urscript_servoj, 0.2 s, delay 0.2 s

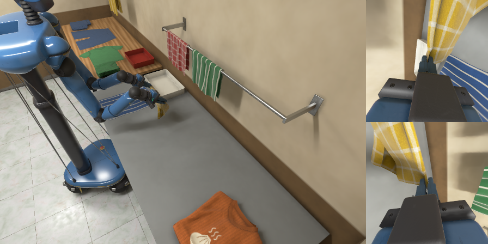R joints 32 10 122 26 -85 -113, 562 -408 251, 80 0 -61, 61 0 80, 9. L joints -51 26 94 -38 -83 -47, 562 -160 230, 79 0 -61, -61 0 -79, 4. Torso joints 687. Base. Camera 129 -1434 1133, 35 62 -70, 87 -50 -1
servoj([0.5641, 0.1770, 2.1308, 0.4453, -1.4808, -1.9782]) # right
rq_move(231) # right
servoj([-0.8876, 0.4465, 1.6476, -0.6657, -1.4419, -0.8251]) # left
rq_move(245) # left
set_torso([0.687])
set_base([0.000, 0.000, 0.0000])

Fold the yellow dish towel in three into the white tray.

servoj([0.5276, 0.3254, 2.1393, 0.4336, -1.5493, -1.8946]) # right
rq_move(243) # right
servoj([-0.8513, 0.5446, 1.6676, -0.6772, -1.4612, -0.9163]) # left
rq_move(241) # left
set_base([0.000, 0.000, -0.0001])
